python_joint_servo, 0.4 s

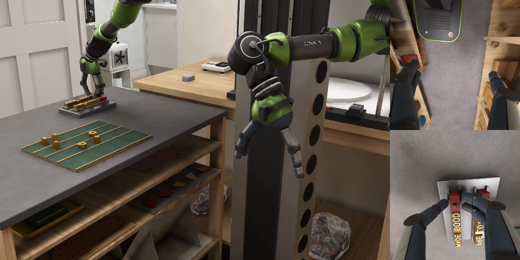R joints 100 34 27 28 -28 140, 0 -799 46, 1 4 -100, -16 99 4, 24, tips 0 -21 145, 12 20 147, -12 20 147. L joints -35 -32 118 -34 -109 -60, 223 189 139, 0 0 -100, 0 100 0, 126, tips 0 75 145, 12 -74 147, -12 -74 147. Torso joints 838. Base. Camera 955 643 533, -69 -63 -36, -68 74 0
right.servo_j([1.751, 0.595, 0.475, 0.482, -0.486, 2.448])
right.gripper.move(0.024)
right.move_thumb(0.000, -0.021, 0.145)
right.move_index(0.012, 0.020, 0.147)
right.move_middle(-0.012, 0.020, 0.147)
left.servo_j([-0.615, -0.552, 2.062, -0.588, -1.896, -1.040])
left.gripper.move(0.126)
left.move_thumb(0.000, 0.075, 0.145)
left.move_index(0.012, -0.074, 0.147)
left.move_middle(-0.012, -0.074, 0.147)
torso.move(0.838)
base.move(0.000, 0.000, 0.000)

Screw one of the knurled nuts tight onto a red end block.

right.servo_j([1.752, 0.516, 0.689, 0.390, -0.609, 2.555])
right.gripper.move(0.033)
right.move_thumb(0.000, -0.026, 0.145)
right.move_index(0.012, 0.025, 0.147)
right.move_middle(-0.012, 0.025, 0.147)
left.servo_j([-0.614, -0.553, 2.062, -0.588, -1.894, -1.041])
